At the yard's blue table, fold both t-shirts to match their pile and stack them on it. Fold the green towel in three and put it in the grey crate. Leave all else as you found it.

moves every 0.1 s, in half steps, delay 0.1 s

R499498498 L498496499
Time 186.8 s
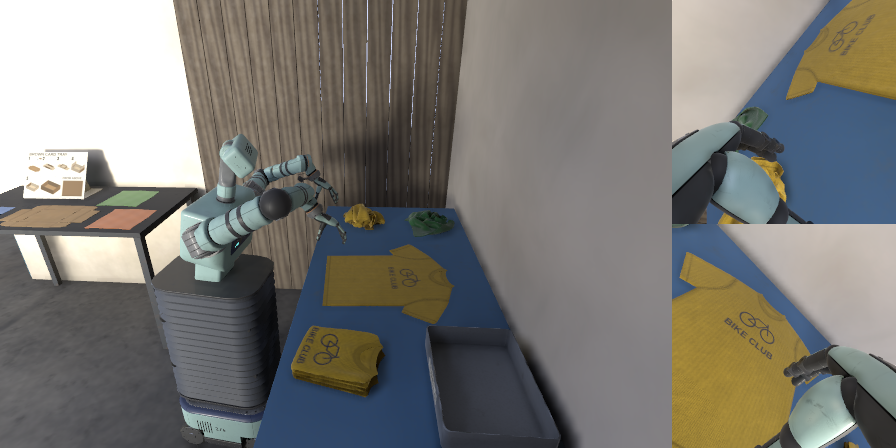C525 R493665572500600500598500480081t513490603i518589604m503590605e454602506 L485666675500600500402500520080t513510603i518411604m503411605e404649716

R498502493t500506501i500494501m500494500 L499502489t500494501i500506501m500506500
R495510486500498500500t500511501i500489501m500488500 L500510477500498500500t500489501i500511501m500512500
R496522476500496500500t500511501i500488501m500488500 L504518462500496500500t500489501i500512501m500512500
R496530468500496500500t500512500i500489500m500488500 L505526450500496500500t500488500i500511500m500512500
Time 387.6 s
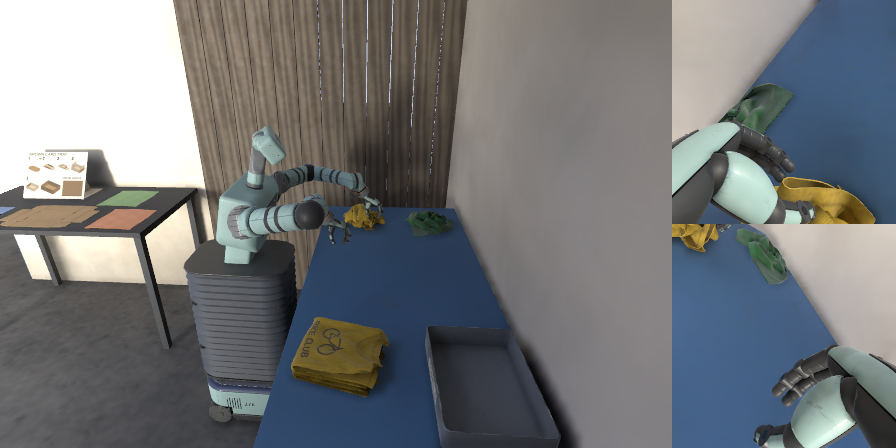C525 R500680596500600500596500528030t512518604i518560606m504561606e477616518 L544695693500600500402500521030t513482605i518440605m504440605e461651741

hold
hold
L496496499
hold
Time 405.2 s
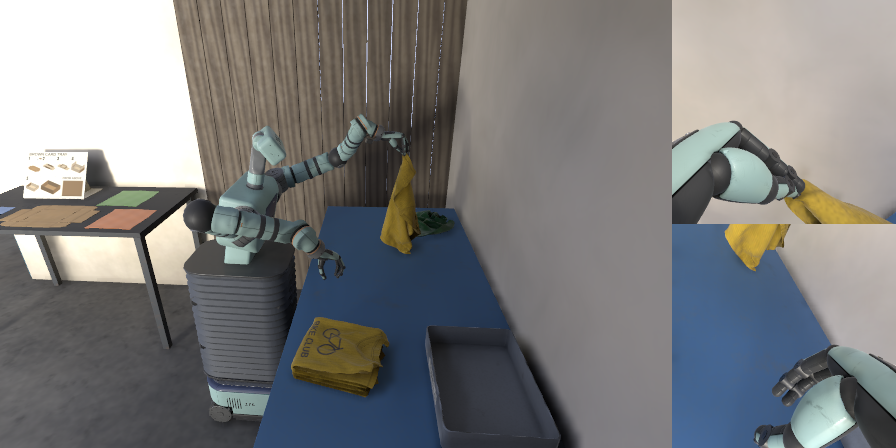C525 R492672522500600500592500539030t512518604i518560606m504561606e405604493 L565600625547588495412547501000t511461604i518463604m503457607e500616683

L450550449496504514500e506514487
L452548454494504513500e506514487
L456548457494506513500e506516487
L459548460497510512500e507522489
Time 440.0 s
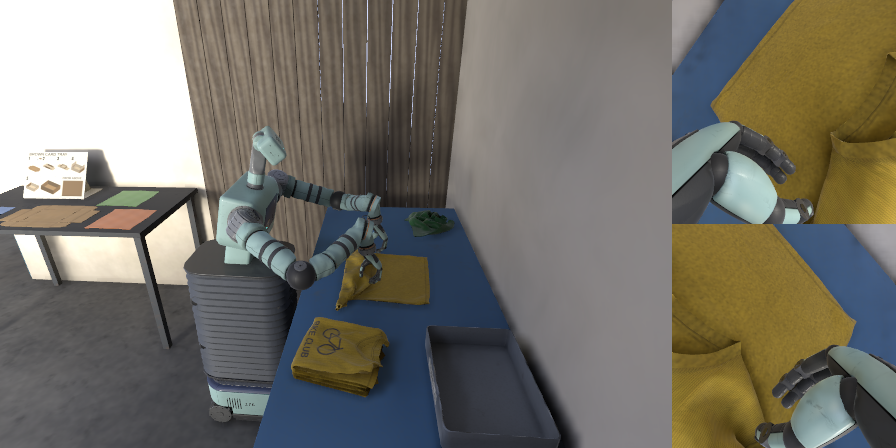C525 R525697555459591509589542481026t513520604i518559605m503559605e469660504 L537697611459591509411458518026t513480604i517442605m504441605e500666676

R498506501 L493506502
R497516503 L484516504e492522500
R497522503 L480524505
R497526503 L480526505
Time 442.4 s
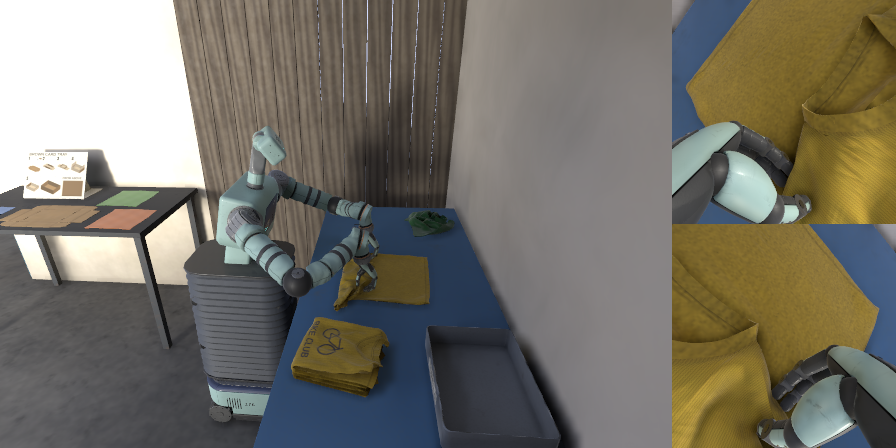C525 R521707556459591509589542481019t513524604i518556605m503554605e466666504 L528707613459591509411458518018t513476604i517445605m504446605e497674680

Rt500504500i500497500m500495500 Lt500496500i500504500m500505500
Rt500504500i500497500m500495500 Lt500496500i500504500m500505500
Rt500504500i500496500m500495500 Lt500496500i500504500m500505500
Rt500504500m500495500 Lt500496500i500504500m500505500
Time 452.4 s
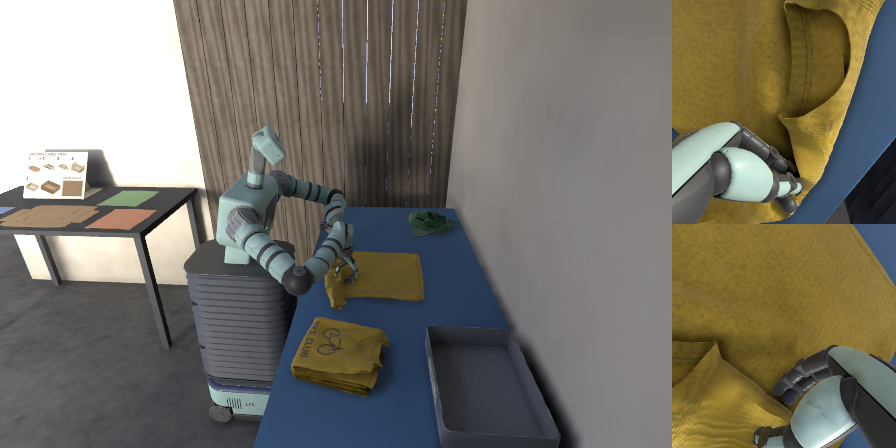C525 R502705569450587504586550495032t512517604i518562605m503562605e467665504 L482707623431571515430430514000t515461604i518454607m505473599e496670694

R479496501 Li496529484
R485496502
R491498502e499508502
Re499510504
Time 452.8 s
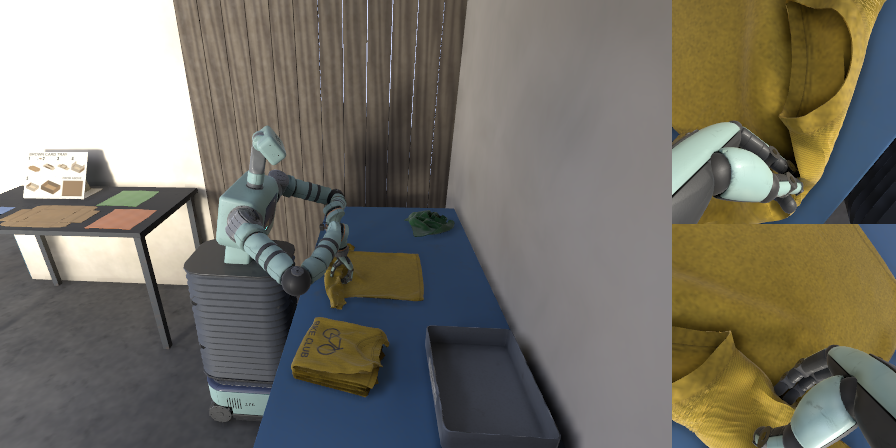C525 R498705569450587504586550494032t512517604i518562605m503562605e465664502 L482707623431571515430430514000t515461604i519454607m505473599e496670694

hold
hold
hold
hold
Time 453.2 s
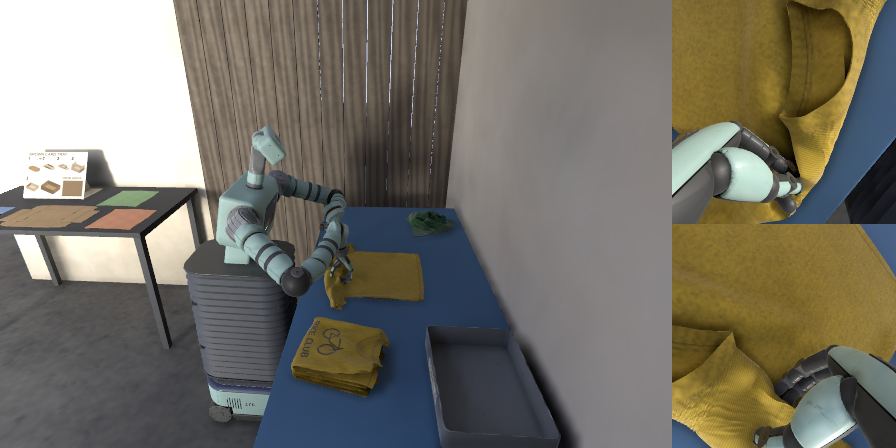C525 R498705569450586504586550494032t512517604i518562605m503562605e465665503 L482707623431571515430430514000t515460604i519454607m505473599e496670694

hold
hold
hold
hold
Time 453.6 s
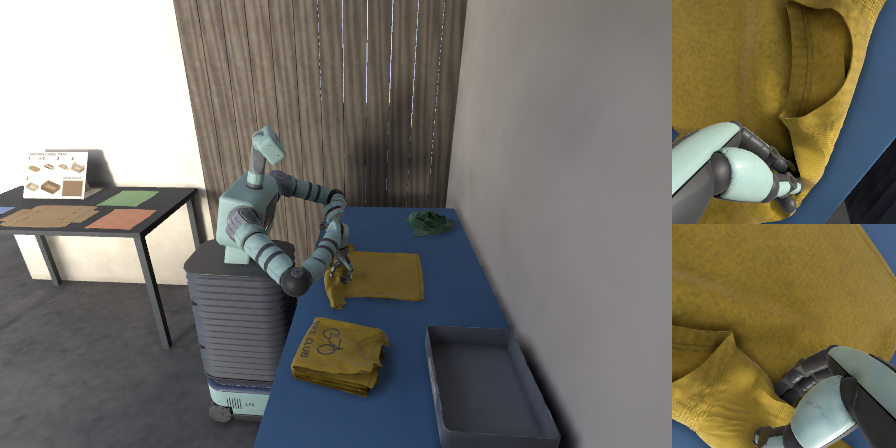C525 R498705569450586504586550494032t512517604i518562605m503562605e465665503 L482707623431571515430430514000t514460604i519454607m505473599e496670694

Lt504466478
Rt500504500i500496500m500496500
Rt500505500i500495500
R496498501i500495500m500496500
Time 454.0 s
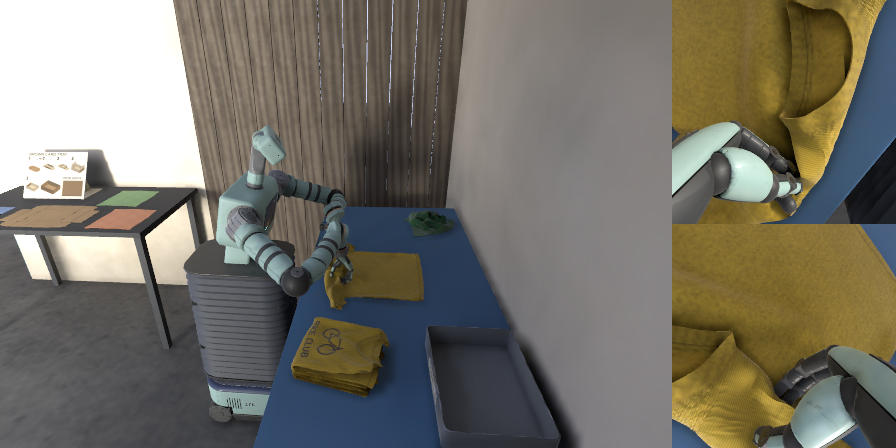C525 R498705569450586504586550494031t512517604i518561605m503561605e465665503 L482707623431571515430430514000t514460604i519454607m505473599e496670694

Rt500504500i500495500m500496500
R496498501t500504500i500495500m500496500
R496500501t500504500i500495500m500496500
Rt500504500i500495500m500496500
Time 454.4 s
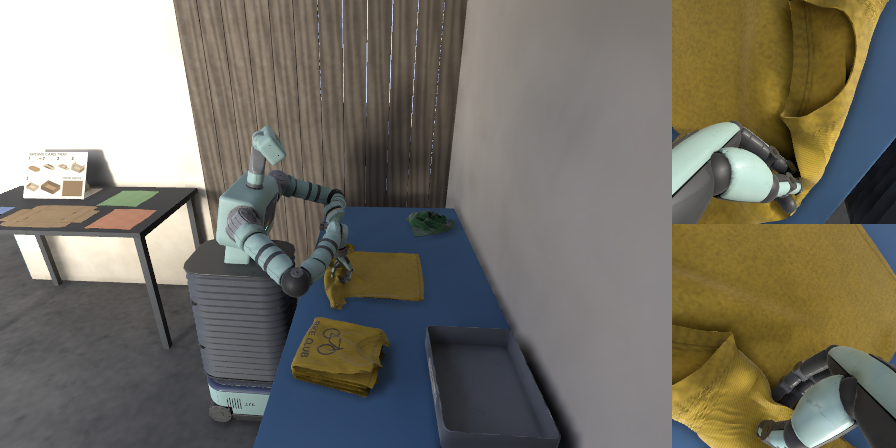C525 R497705569450586504586550494020t513523604i518555605m503556605e465665502 L482707623431571515430430514000t514460604i519454607m505473599e496670694

R498498501t500504500i500495500m500496500
R498498501t500504500i500495500m500496500
R496500501t500504500i500495500m500496500
Rt500504500i500494500m500496500
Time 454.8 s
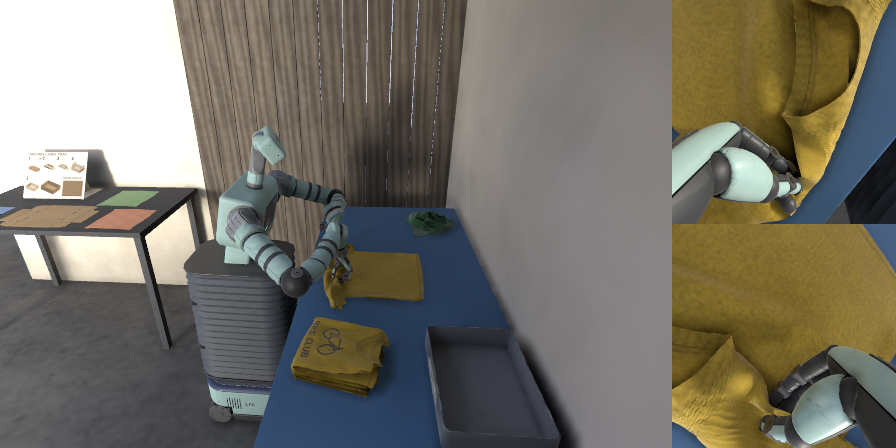C525 R497706569450586504586550494009t513528604i518548606m503551605e465665502 L482707623431571515430430514000t514460604i519454607m505473599e496670694

Rt500504500i500494500m500496500
Rt500504500i500494499m500496500
Rt500505500i500494498m500496500
Rt500505500i500495498m500495500
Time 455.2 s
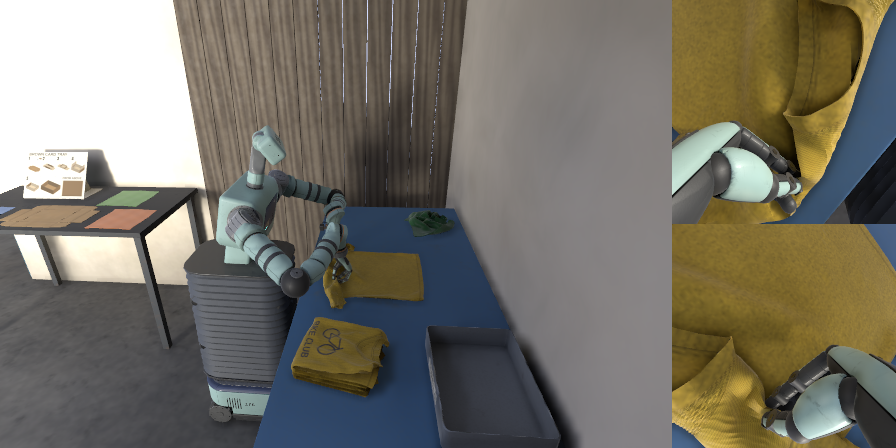C525 R497706569450586504586550494001t513531605i518543606m503546605e465666502 L482707623431571515430430514000t514460604i519454607m505473599e496670694

Rt500506499m500495500
Rt500507499m500495500
Rt500503499i499500500m500495500
Rt501514495i498493497m500497498
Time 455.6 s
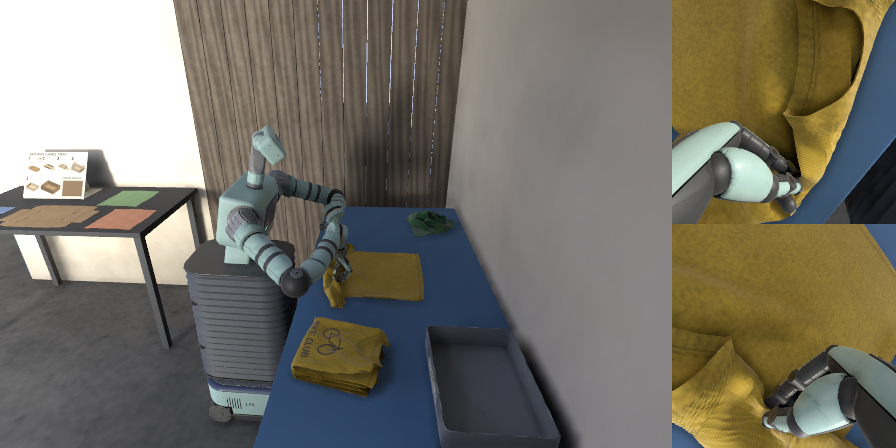C525 R497706569450586504586550494000t512532606i519543606m503542606e465666502 L482707623431571515430430514000t514460604i519454607m505473599e496670694

Rt503528487i497483492m501492495
Rt506539478i497475487m501488492
R498496501t506539477i497475486
R495486503t506538477
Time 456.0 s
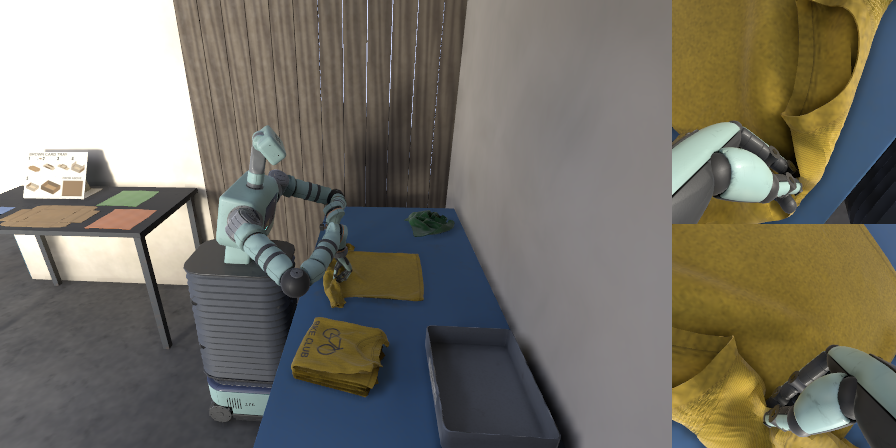C525 R497706569450586504586550494000t512534605i518542606m504542606e465666502 L482707623431571515430430514000t514460604i519454607m505473599e496670694

R491474502499500504500
R485466502498502506500i497475485
R479462502500502508500
R476466504502502509500
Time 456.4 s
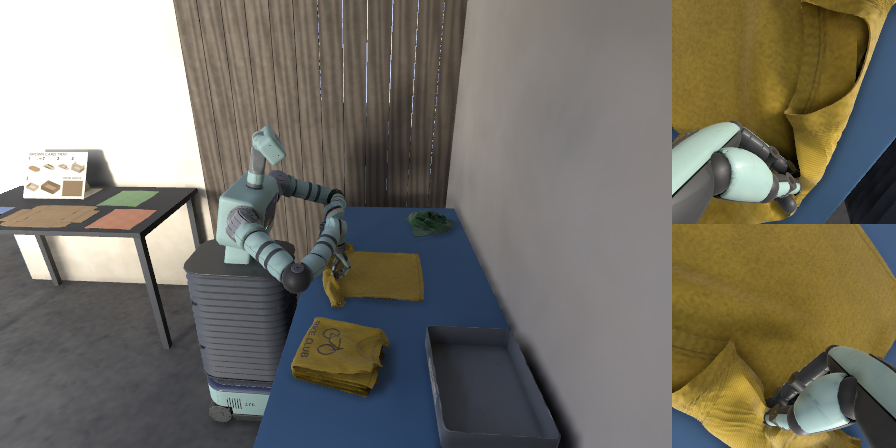C525 R495702569448585504585552494000t512534605i518542606m504542606e466661502 L482707623431571515430430514000t514460604i519454607m505473599e496670694

R474474503502502509500
R470488502501502511500
R466500503501502513500
R462506504501502513500e498508499
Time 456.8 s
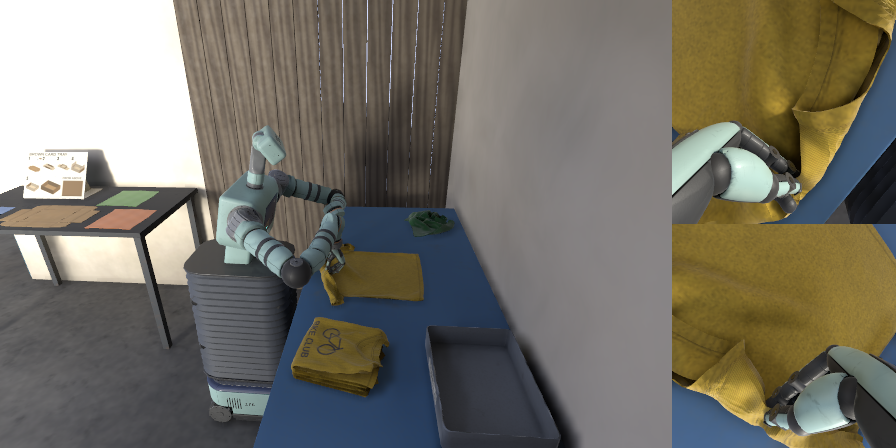C525 R488697570441581506580559493000t512534605i518542606m504542606e466656501 L482707623431571515430430514000t513459604i519454607m505473599e496670694

R459510505500502515500e496514499
R462514504501502513500
R465516505501502511500
R468520504501502511500
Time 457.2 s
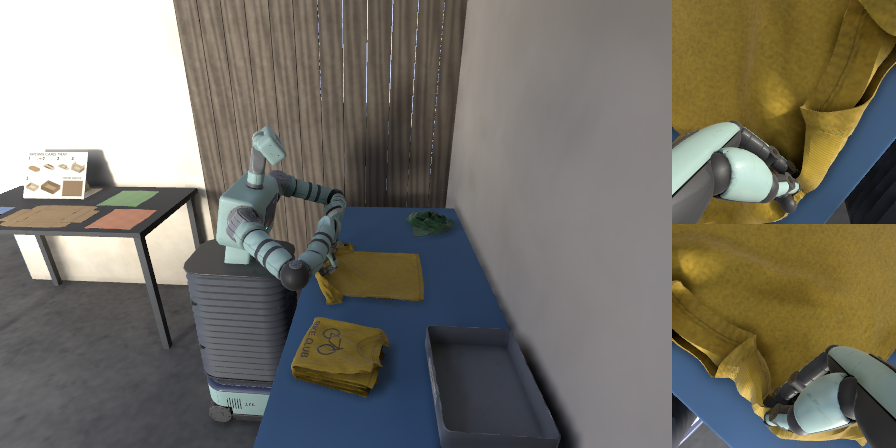C525 R480700571434575507574566492000t512534605i518542606m504542606e465657500 L482707623431571515430430514000t513459604i519454607m505472599e496670694

R472524503501502511500
R478522504502502509500
R484518504
R491510502499500502500
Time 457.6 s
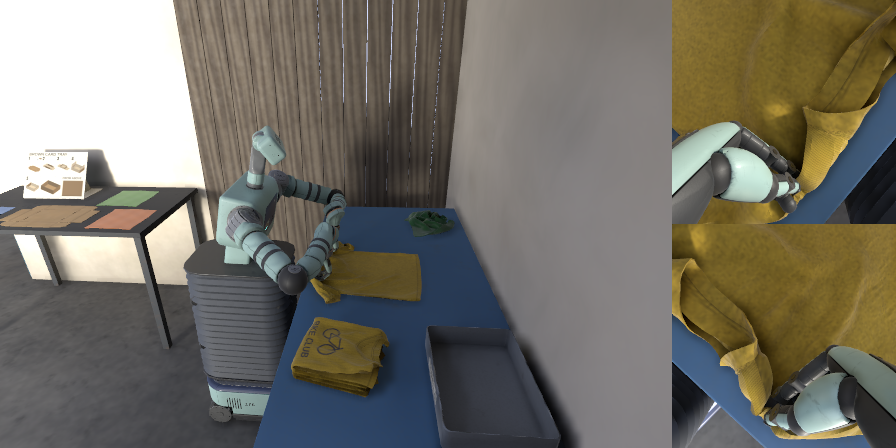C525 R475705572429570509570571492000t512534605i518542606m504542606e463661499 L482707623431571515430430514000t513459604i519454607m505472599e496670694

hold
hold
hold
hold
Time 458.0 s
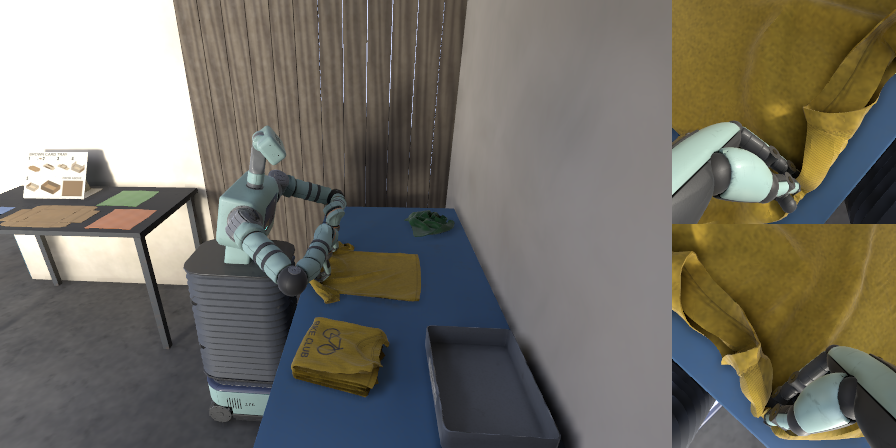C525 R474706572429569509569572492000t512534605i518542606m504542606e463662499 L482707623431571515430430514000t513459604i519454607m505472599e496670694

R497496495
R495498488
R494498484
R495498482
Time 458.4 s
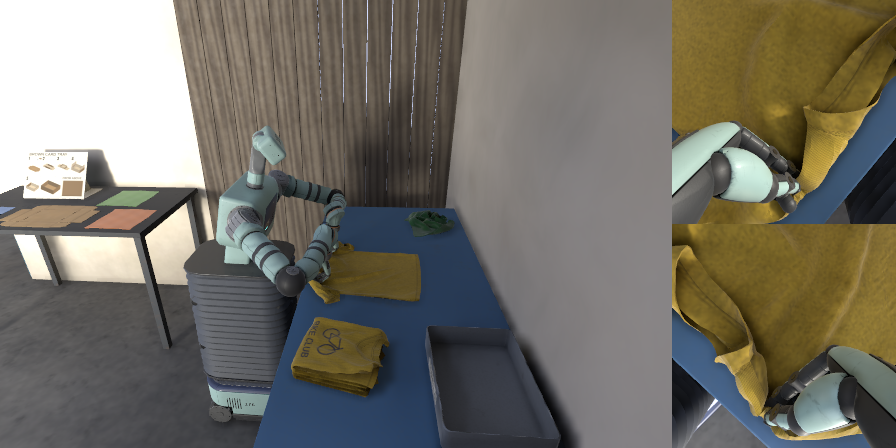C525 R474706570429569509569572492000t512534605i518542606m504542606e462662498 L482707623431571515430430514000t513459604i519454607m505472599e496670694

R494498484
R495498488
hold
R498498499
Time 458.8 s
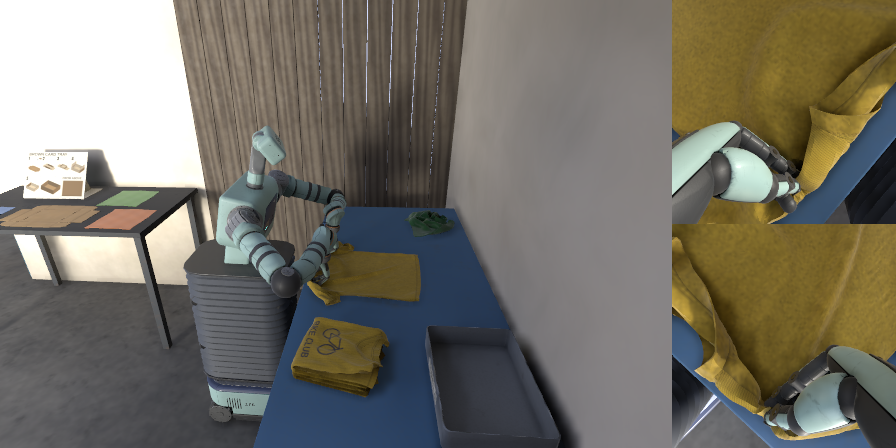C525 R473707567429569509569572492000t512534605i518542606m504542606e458661496 L482707623431571515430430514000t513459604i519454607m505472599e496670694

hold
hold
hold
hold
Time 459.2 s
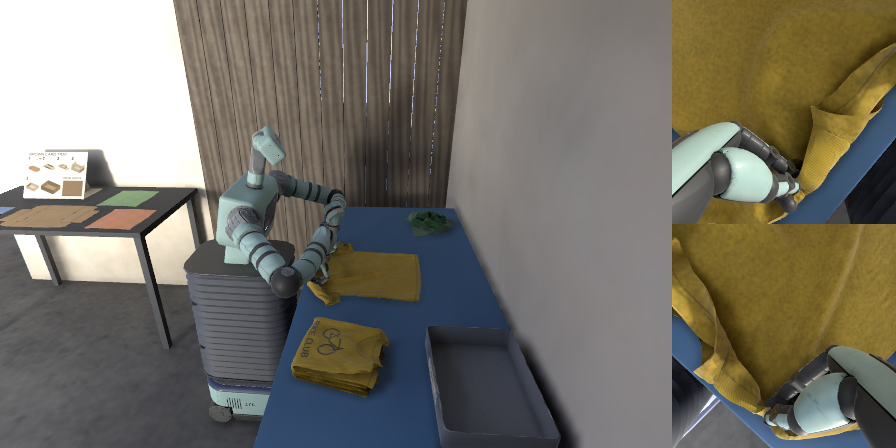C525 R473707567429569509569572492000t512534605i518542606m504542606e458661496 L482707623431571515430430514000t513459604i519454607m505472599e496670694

Li496527485
R494496500499500502500t505533481i497479488m500489493 L494498500499498502500t504472483i496525487m500498501
R487496501t503517492i499492496m500498497e498508501 L487498503501496504500t502490494i498512494m499488504
R483496502501500504500t501498498i500506499m499508499 L481496503501496504500t500509500i499498498m498478507
